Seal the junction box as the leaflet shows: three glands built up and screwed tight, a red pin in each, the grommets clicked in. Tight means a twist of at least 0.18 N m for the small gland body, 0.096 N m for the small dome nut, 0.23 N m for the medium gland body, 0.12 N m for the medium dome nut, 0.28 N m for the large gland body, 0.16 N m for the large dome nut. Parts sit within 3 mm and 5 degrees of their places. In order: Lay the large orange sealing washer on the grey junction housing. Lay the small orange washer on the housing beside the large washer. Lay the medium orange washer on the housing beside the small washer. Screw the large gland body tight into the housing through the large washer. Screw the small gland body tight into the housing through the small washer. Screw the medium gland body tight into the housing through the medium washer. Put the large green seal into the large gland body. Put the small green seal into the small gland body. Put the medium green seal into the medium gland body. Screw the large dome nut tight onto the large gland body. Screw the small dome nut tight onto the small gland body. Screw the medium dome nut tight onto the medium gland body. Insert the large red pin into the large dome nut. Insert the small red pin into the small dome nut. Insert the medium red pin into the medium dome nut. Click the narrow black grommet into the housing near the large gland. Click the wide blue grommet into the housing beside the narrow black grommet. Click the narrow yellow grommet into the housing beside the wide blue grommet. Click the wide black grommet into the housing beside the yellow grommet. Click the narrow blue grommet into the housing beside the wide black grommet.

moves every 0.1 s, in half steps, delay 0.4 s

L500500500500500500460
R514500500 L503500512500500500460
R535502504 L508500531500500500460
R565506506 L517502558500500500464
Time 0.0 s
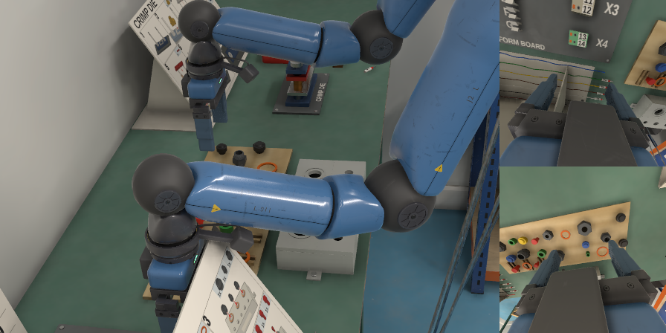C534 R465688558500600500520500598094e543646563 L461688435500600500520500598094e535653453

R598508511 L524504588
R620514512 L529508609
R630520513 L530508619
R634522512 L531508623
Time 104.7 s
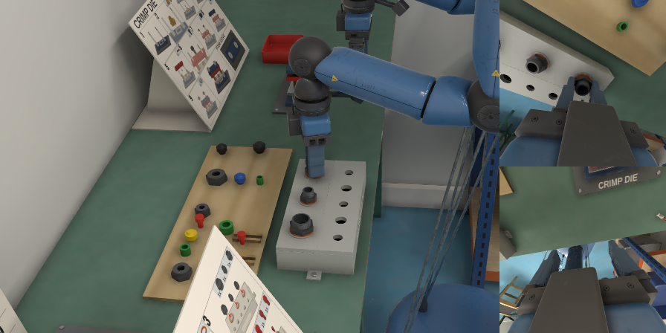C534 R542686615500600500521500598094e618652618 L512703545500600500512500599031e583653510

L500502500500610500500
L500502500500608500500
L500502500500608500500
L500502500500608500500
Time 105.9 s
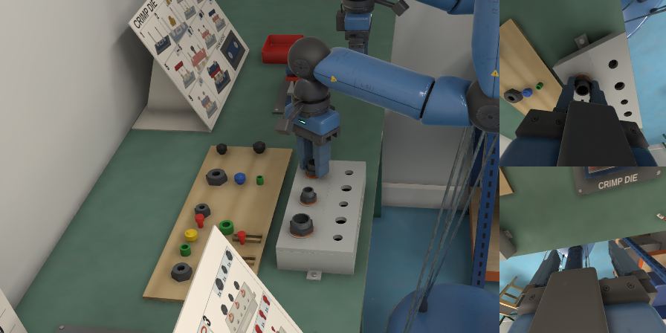C534 R542686615500600500521500598094e618652618 L512703545500600500550500414031e583653510

L500502500500532500500
hold
hold
L500502500500500500514
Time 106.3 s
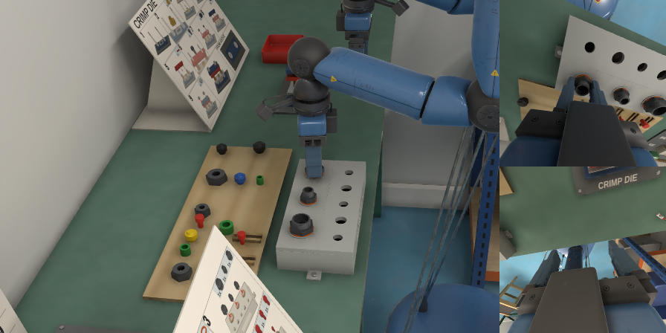C534 R542686616500600500521500598094e618652618 L512703545500600500483500402031e583653510

L500502500500500500511
L500502500500498500500
L500502500500494500500
L500500500500478500500
L500498500500454500500
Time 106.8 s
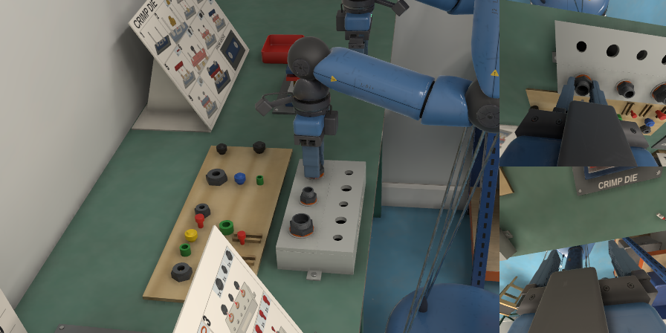C534 R542686616500600500521500598094e618652618 L512703545500600500474500404031e583653510

L502498500500424500500
L500498500500400500500
L500500500500388500500
L500500500500386500500
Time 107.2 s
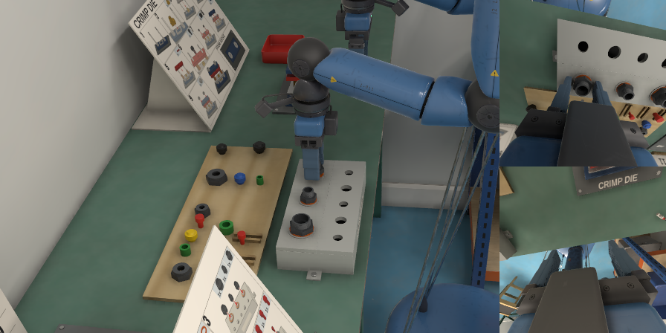C534 R542686616500600500521500598094e618652618 L512704545500600500486500401042e583653510

L502500500500386500500
L500500500500386500500
L500500500500386500500
L500498500500386500500
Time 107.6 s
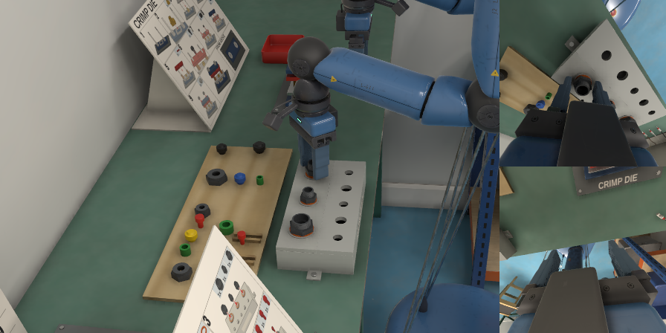C534 R542686616500600500521500598094e618652618 L512703545500600500560500420042e583653510

L500498500500388500500
L500500500500388498500
L500500500500386498500
L500500500500386500500
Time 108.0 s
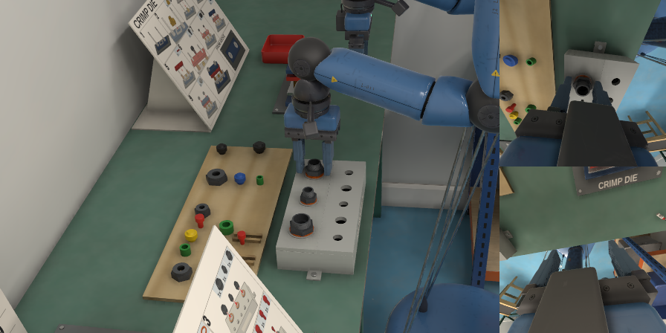C534 R542686616500600500521500598094e618652618 L512703545500600500600500495042e583653510

L500500500500386500500
L502500500500386500500
L500498500500386500500
L500498500500386500500
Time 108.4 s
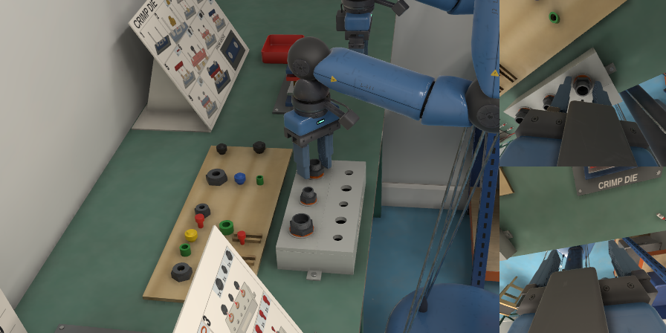C534 R542686616500600500521500598094e618652618 L512703545500600500568500573042e583653510

L500500500500386500500
L500500500500388500500
L500500500500388500500
L500500500500386500500
